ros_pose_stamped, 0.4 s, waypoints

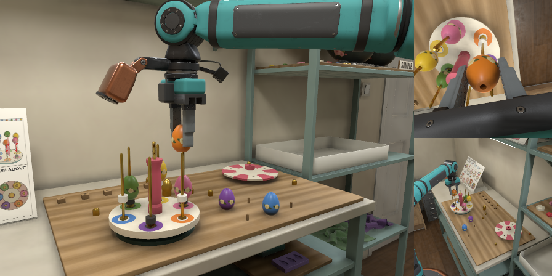R 354 497 218, 0 0 -100, -94 -33 0, 41. Base. Camera -261 583 318, 96 -22 -16, -22 -98 1
pose: {position: {x: 0.3540, y: 0.4967, z: 0.2185}, orientation: {x: 0.816, y: -0.578, z: 0.002, w: 0.000}}
gripper: {position: 0.0415}
base: {forward: 0.0000, left: 0.0000, turn_left: 0.000}

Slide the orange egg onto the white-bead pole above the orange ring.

pose: {position: {x: 0.3552, y: 0.4972, z: 0.1835}, orientation: {x: 0.816, y: -0.578, z: 0.002, w: 0.000}}
gripper: {position: 0.0366}
